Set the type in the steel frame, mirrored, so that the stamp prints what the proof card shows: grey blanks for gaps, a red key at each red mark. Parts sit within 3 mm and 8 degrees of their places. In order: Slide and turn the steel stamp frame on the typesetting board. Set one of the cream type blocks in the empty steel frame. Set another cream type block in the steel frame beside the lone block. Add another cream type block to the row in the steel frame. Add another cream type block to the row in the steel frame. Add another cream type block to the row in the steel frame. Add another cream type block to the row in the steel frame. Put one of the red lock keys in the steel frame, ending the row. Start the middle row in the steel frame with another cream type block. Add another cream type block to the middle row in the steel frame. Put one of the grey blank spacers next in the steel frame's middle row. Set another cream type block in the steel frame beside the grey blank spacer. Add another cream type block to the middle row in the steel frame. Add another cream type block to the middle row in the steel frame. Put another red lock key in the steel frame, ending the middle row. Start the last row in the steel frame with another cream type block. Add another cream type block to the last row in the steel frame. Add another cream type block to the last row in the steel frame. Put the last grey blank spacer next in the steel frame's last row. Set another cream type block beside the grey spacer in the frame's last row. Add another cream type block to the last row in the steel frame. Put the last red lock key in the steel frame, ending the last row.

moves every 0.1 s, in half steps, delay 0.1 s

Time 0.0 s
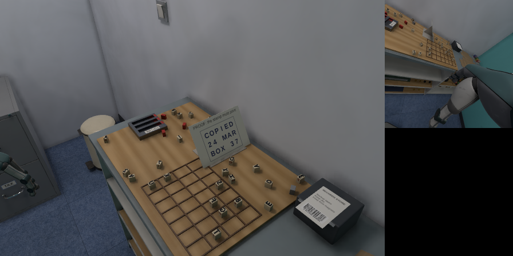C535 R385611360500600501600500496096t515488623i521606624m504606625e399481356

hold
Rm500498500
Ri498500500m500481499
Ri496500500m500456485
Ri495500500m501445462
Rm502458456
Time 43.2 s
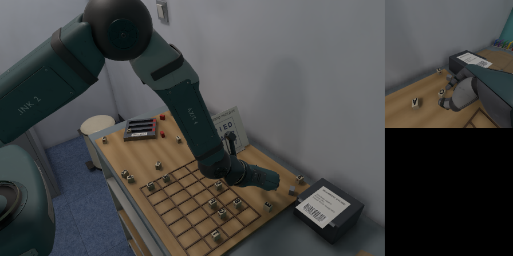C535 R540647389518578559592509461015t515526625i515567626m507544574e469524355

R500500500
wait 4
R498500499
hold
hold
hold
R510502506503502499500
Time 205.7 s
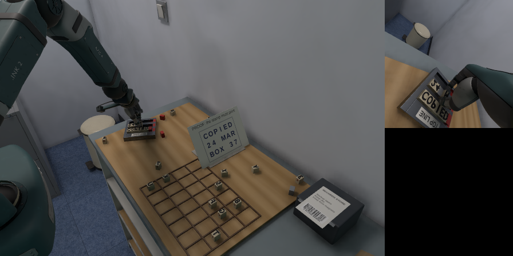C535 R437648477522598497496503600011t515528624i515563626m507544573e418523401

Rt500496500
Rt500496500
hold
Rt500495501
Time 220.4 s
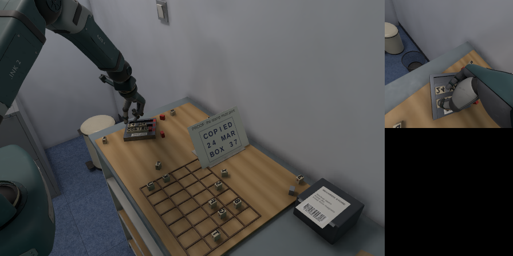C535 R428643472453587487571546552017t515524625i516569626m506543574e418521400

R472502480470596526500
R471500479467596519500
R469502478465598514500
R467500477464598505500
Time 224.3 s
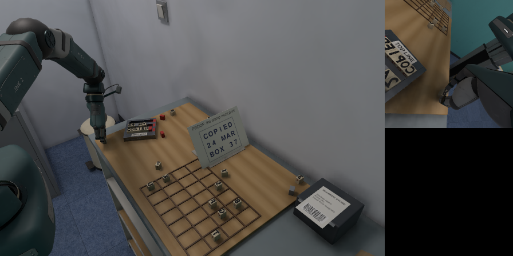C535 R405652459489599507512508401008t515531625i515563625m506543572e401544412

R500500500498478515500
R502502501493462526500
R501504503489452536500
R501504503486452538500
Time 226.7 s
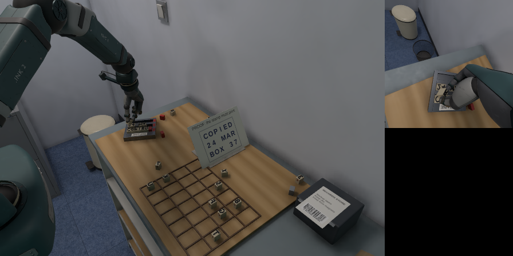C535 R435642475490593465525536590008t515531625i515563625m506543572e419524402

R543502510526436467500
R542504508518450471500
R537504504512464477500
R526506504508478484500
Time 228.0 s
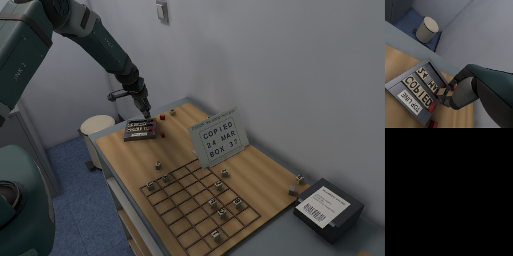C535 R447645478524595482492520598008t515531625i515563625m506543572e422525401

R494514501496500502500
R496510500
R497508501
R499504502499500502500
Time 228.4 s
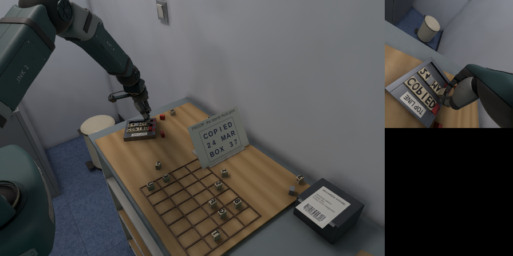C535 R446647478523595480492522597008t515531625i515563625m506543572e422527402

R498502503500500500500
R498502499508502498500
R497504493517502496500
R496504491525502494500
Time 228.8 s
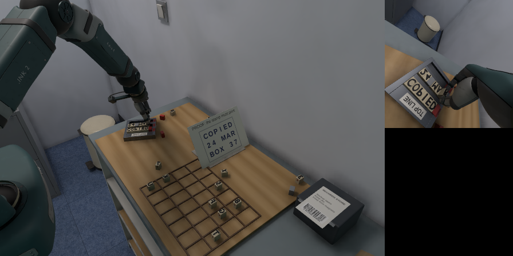C535 R446648478523596483493519598008t515531625i515563625m506543572e421526402

R496504491525502494500
R497502493517502496500
hold
hold
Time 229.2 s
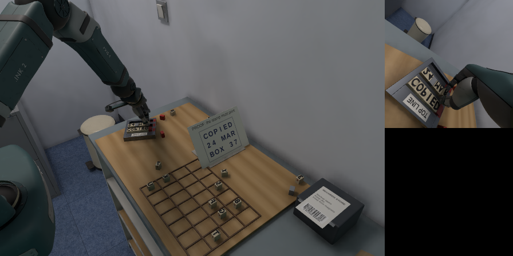C535 R445648477526596496495505600007t515531625i515563625m506543572e421524401

hold
Rt500501500i500499500
Rt500499500i500499500
Rt500498500i500502500
Rt500495500i500504500
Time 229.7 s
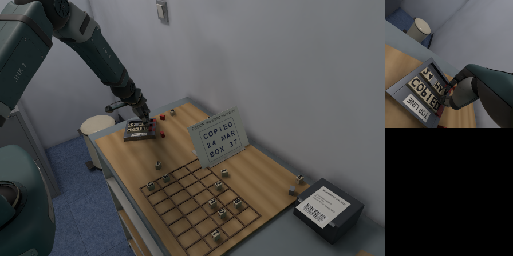C535 R445648477526596496495505600008t515531625i515563626m506543572e421524401

hold
hold
hold
Rt500495501
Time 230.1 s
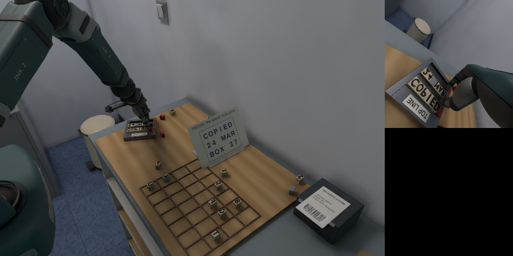C535 R445648477526596496495505600011t515529624i515567626m506543572e421524401

Rt500494501
hold
R499502497t500493501
hold
Rt501492501
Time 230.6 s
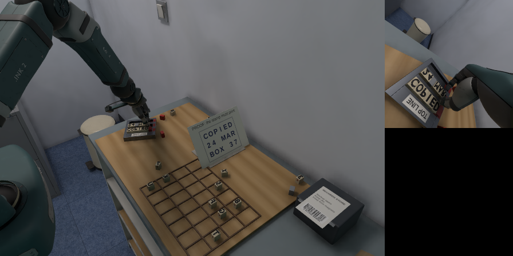C535 R445648478526596496495505600011t515529624i515567626m506543572e421524401

hold
R503494495499498497500t501489501i500502500m500500501
R507478488500496496500t501489501
R521474473500490488500t500489501m500500502
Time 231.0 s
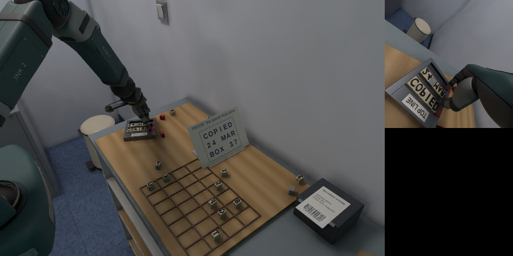C535 R446646476529596497493505600019t516522625i516569626m506543573e421522400

R544482452500482477500
R557494443501478472500t500503500
R554502444500482474500t500506500
R540508459498486480500
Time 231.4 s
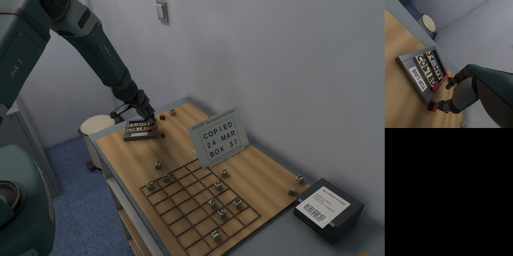C535 R457645465545589502480507598019t516522625i515569626m506543574e425518396

R524512480
R513512494499498494500
R507508500
R504504500
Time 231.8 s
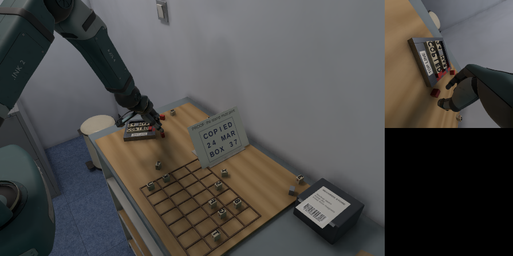C535 R459646464549587503478509597017t516524625i515569626m506543574e427519396

R503500499500500500500
hold
hold
R500500500
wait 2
R500512500501498498500
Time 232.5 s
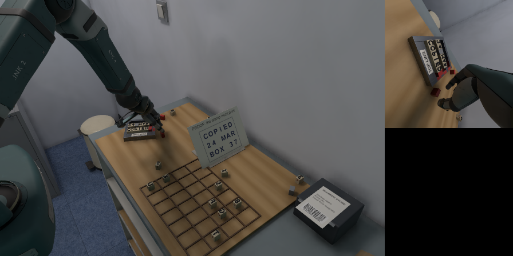C535 R460647464549587503478509597017t516524625i515569626m506543574e427519396

R499524497500496496500
R498530499500496496500
R500526500
R500514500
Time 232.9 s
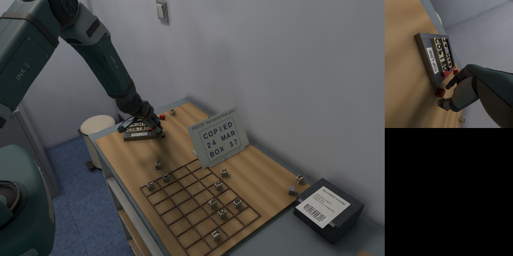C535 R460652464550586504476509597017t516524625i515569626m506543574e428523398

hold
hold
Rt500507500i500494500
R500500500
Rt500507499i500494499
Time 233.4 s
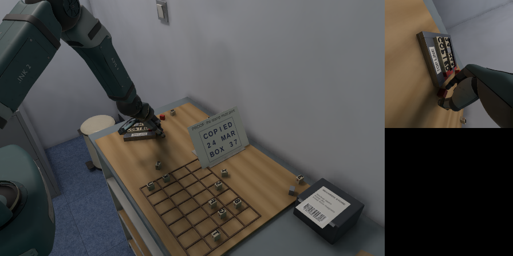C535 R460652464550586505476509597011t516528625i516565626m506543574e428524398

Rt499507499i500494499
Rt500501500i500498500
Rt500502499m500500499
Ri500498499
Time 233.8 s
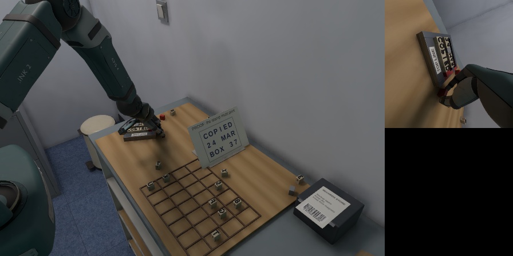C535 R460652464550586505476509597008t515531625i515564626m506543574e428524398

Rm500500498
hold
hold
hold
R500500500499508509500
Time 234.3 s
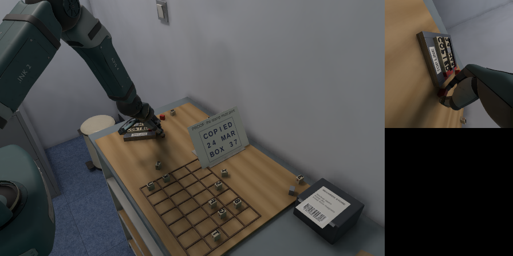C535 R460652464550586505476509597008t515531624i515563625m506543572e428524398

R501500503497520520500
R502498504496536533500
R501498503496548540500
R501498503499552539500
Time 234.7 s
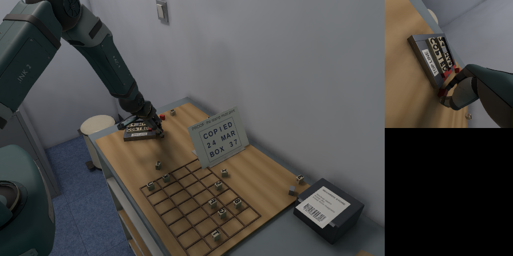C535 R459652464531595493498508600008t515531624i515563625m506543572e429524398

R499498502503546533500
R499500502502534523500
R499496502502522515500
R500484500500512507500
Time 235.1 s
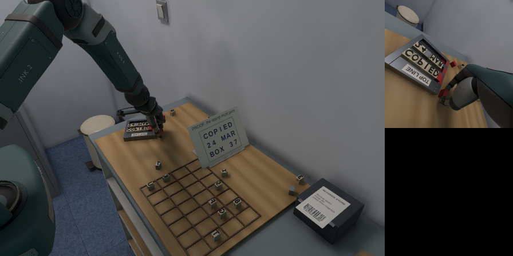C535 R458652465512599489521509597008t515531624i515563625m506543572e429524397

R498468503498502503500
R484458525491490499500
R471458550484480499500
R465472560484476499500
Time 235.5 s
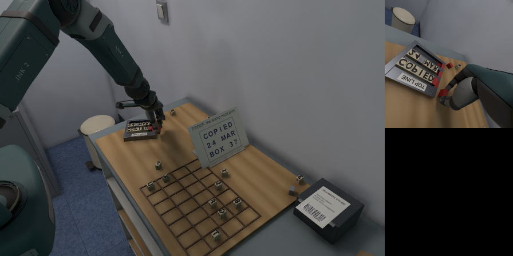C535 R455645469511598483517515597008t515531624i515563625m506543572e427521397

R465488556488480500500
R476498539493488500500
R486502522497494501500
R495502511
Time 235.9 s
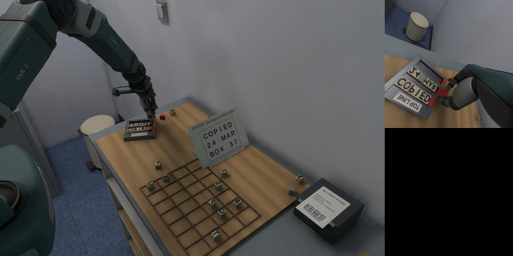C535 R450643477513597478508521597008t515531624i515563625m506543572e424525401

R500502504
hold
hold
hold
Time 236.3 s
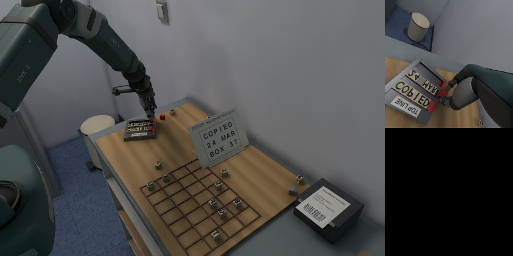C535 R450644478513597479507521598008t515531624i515563625m506543572e424526401

R499506497498496499500
R497512498497492498500
R494514499
R493510500
R494506499499500502500
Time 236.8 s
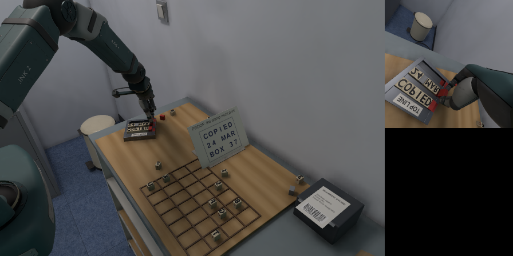C535 R449646478515596477504522597008t515531624i515563625m506543572e424527402

R496506500497500501500
R497506501
R499506502
R498504503500500500500
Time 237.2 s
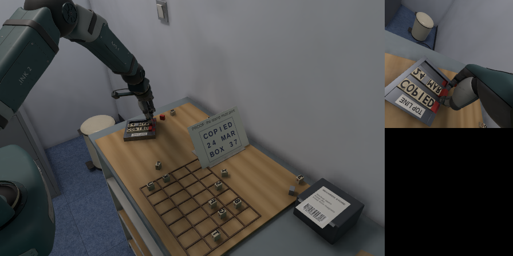C535 R449647478514596476504523597008t515531624i515563625m506543572e424528402

R498502503
R498502499508500498500
R499504494518502495500
R498504492523502493500
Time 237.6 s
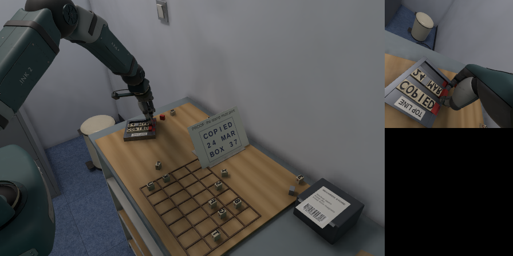C535 R448648478516597482504518598008t515531624i515563625m506543572e423527402

R497502489523502493500
R498500492517500496500
R499500497507500497500
hold
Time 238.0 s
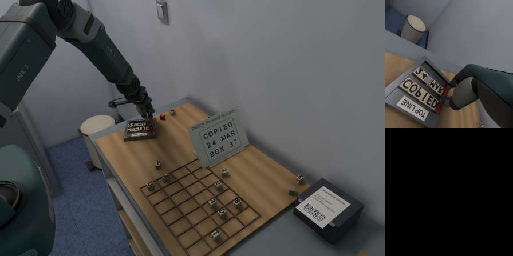C535 R448648477519598493506506600008t515531624i515563625m506543572e423525401

R500502500500500500500
hold
hold
hold
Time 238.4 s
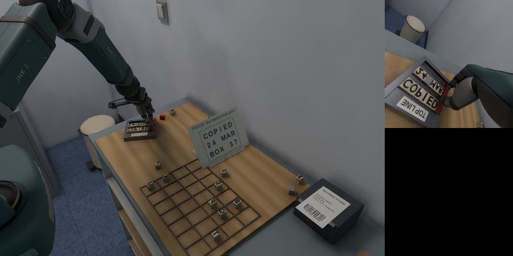C535 R448649477519598493506506600008t515531624i515563625m506543572e423525401

Rt500501500
Ri500499500
Rt500499500i500501500
Rt500497500i500503500
hold
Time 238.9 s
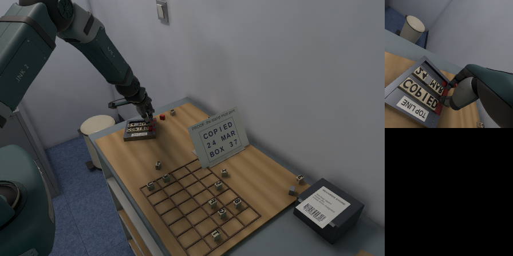C535 R448649477519598493506506600008t515531624i515564625m506543572e423525401

Rt500497500
Rt500497500
Rt500496500
Rt500496501
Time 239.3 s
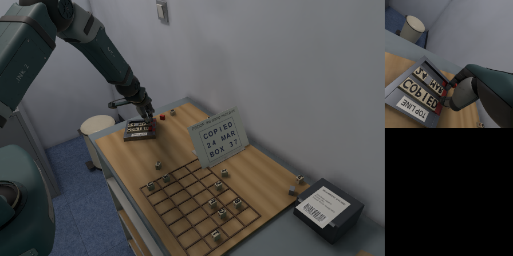C535 R448649477519598493506506600010t515530623i515566625m506543572e423525401

Rt500495501
hold
Rt500495501
hold
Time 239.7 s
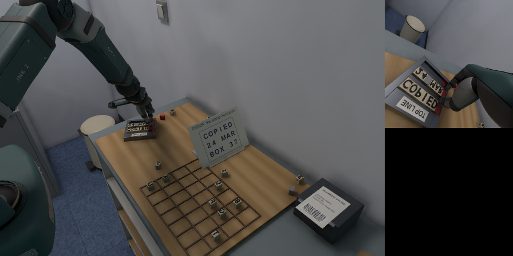C535 R448649478519598493506506600010t515530624i515566625m506543572e423525401

R501498498t500492501i500502500
R503486499501502503500
R507474504501508506500t500492501
R524472522503520511500t500493501
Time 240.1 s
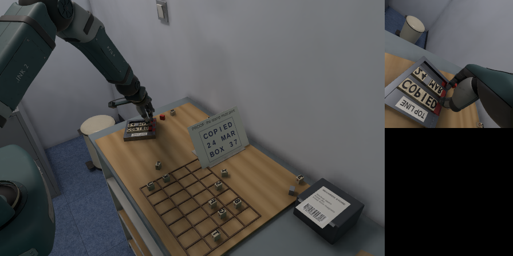C535 R449646478517598493508506600017t515523624i515568625m506543572e423524400

R543478544504534519500t500499500m500500501
R560488559507548526500t500503500
R567494563511556531500m500500502
R565500558510556530500
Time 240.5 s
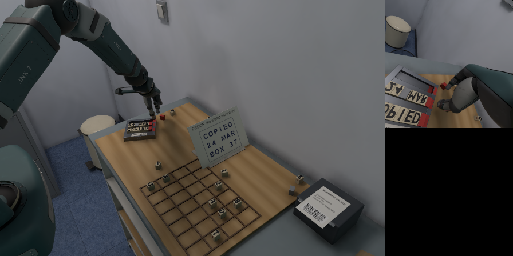C535 R459643489498600495538505593017t515524625i515568625m506543573e428530402

R561504550510548525500
R550508541507536519500
R542510531506526513500
R528510520505516508500
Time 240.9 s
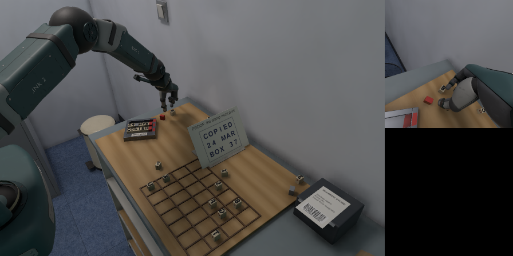C535 R469644498482598502561509579016t515525625i515568625m506543574e433542405

R515512510503508502500
R507510504
hold
R501502498500500500500
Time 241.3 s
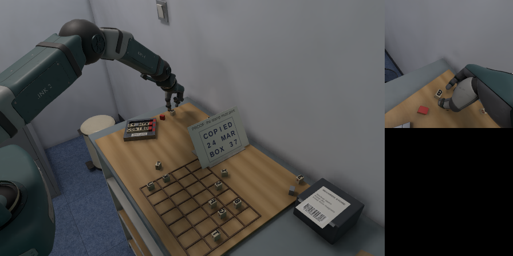C535 R471646500481598505564509577016t515525625i515568625m506543574e434545405

hold
R501500498
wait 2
R500500500
R499502502
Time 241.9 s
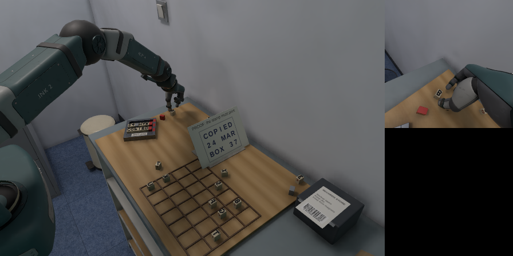C535 R471646500481598505564509577016t515525625i515568625m506543574e434545405

R496510507
R493522512502500501500
R494526510
R497524505
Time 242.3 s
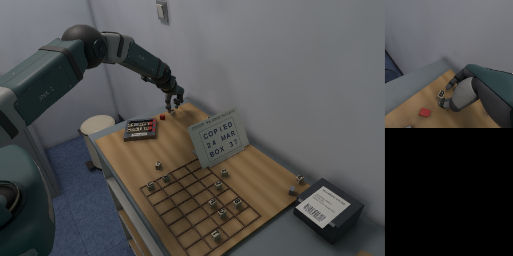C535 R470651501481598505564509577016t515525625i515568625m506543574e434549406

R500514500
hold
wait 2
R500500500t500506500i500495500
hold
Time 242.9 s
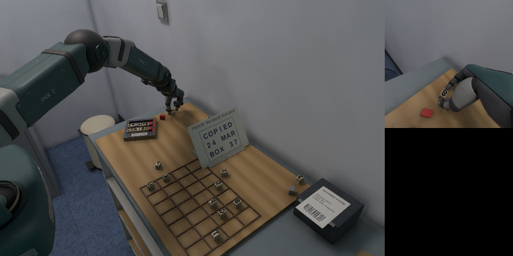C535 R470652501481598505564509577016t515525625i515568625m506543574e434551407

Rt500506500i500495500
Rt500505500i500495500
Rt499505500i500495500
Rt500502499i500498499
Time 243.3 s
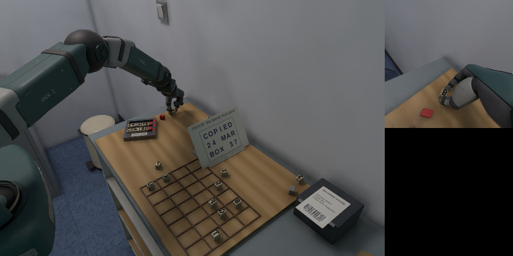C535 R470652501481598505564508577008t515531625i515563626m506543574e434551407

Rm500500499
Rm500500498
hold
hold
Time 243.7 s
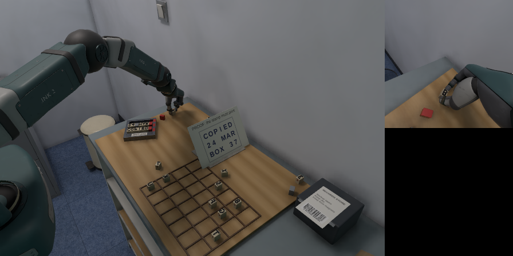C535 R470652501481598505564509577008t515531624i515563625m506543573e434551407

R500500500496490495500
R500500500491476487500
R500500500487460480500
R502500501485448472500
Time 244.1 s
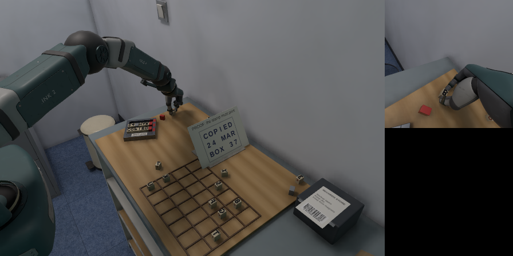C535 R470652501489599497552508585008t515531624i515563625m506543572e433552407

R501500498485438464500
R501502498487434461500
R501502498492442464500
R501502498497452467500
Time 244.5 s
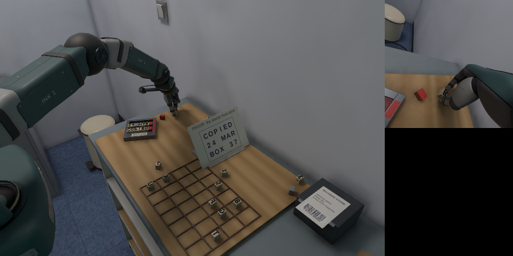C535 R472652501521597490509508599008t515531624i515563625m506543572e432552408

R501500498497464475500
R499500497499474483500
R498498499500484488500
R498492499500490493500
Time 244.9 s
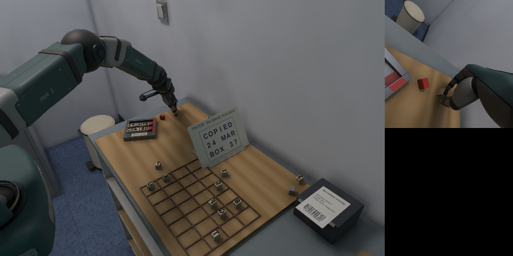C535 R472652501534594494493509599008t515531624i515563625m506543572e431550408

R492472497
R480454494498500503500
R445450487496502510500
R411460477494502513500
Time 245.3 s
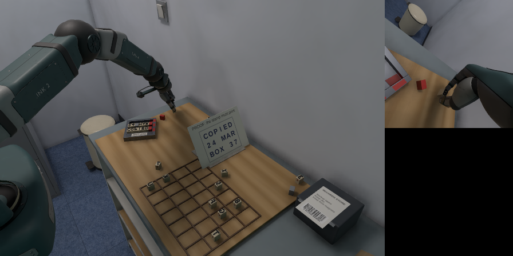C535 R467645499533594493492510599008t515531624i515563625m506543572e429542406

R388476468490502515500
R382488462489504517500
R389498459490504515500
R398504460490502512500
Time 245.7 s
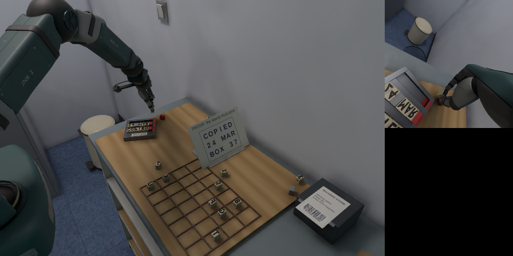C535 R443642492523597487493515599008t515531624i515563625m506543572e419530404

R416506464492500509500
R437504472494500506500
R461506483
R481508493
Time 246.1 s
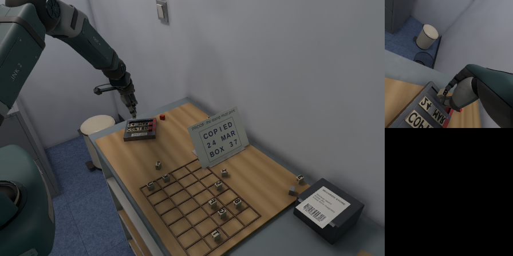C535 R430643485518597483491518598008t515531624i515563625m506543572e414525403

R492506497499500502500
R497504501
hold
hold
